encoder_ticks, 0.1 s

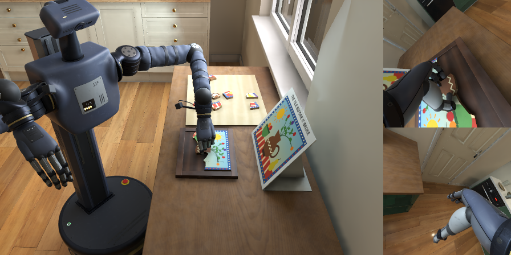R joints 108 78 -68 125 -91 95 -134, 420 -320 313, 0 0 -100, 100 0 0, 96, tips 15 -12 123, 21 106 124, 4 106 125, -13 107 122, -28 104 102. L joints 66 73 -81 118 77 -45 -1, 463 244 20, 0 2 -100, -68 73 2, 26, tips 16 -18 107, 16 -75 108, 6 -44 67, -10 -40 59, -22 -41 54. Torso joints 594. Base. Camera 1071 -532 891, -51 60 -61, 77 64 -1
3281,2937,1273,3470,1012,3131,525,96,15,-12,123,21,106,124,4,106,125,-13,107,122,-28,104,102,2799,2874,1125,3396,2923,1535,2038,26,16,-18,107,16,-75,108,6,-44,67,-10,-40,59,-22,-41,54,594,0,0,2048

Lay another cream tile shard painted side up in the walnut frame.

3281,2937,1273,3470,1013,3131,525,96,15,-12,123,21,106,124,4,106,125,-13,107,122,-28,104,102,2813,2879,1136,3404,2939,1516,2038,26,16,-18,107,16,-75,108,6,-44,73,-10,-40,62,-21,-39,59,594,0,0,2048
